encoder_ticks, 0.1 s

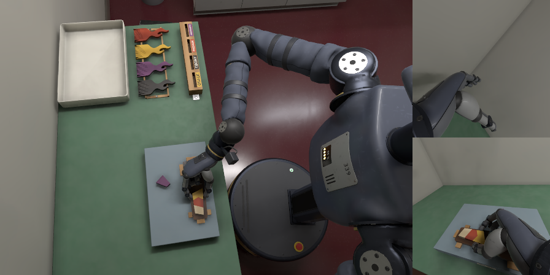R joints 62 38 -85 123 28 -49 106, 449 49 55, -9 67 -73, 99 12 -1, 20, tips 16 22 124, 16 68 125, 6 45 63, -10 43 56, -22 42 51. L joints 27 31 9 143 7 -92 102, 509 341 348, 93 -30 -19, -32 -94 -8, 96, tips 15 12 123, 21 -106 124, 4 -106 125, -13 -107 122, -28 -104 102. Torso joints 636. Base. Camera 477 187 906, -6 -35 -93, -100 -1 7
2754,2479,1079,3445,2362,1487,3250,20,16,22,124,16,68,125,6,45,63,-10,43,56,-22,42,51,2361,2404,2152,3680,2126,1001,3209,96,15,12,123,21,-106,124,4,-106,125,-13,-107,122,-28,-104,102,636,0,0,2048

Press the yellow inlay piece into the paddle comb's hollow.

2754,2479,1079,3445,2362,1487,3250,37,16,11,124,15,84,125,6,44,68,-10,40,60,-22,41,55,2361,2404,2152,3680,2126,1000,3208,96,15,12,123,21,-106,124,4,-106,125,-13,-107,122,-28,-104,102,636,0,0,2048
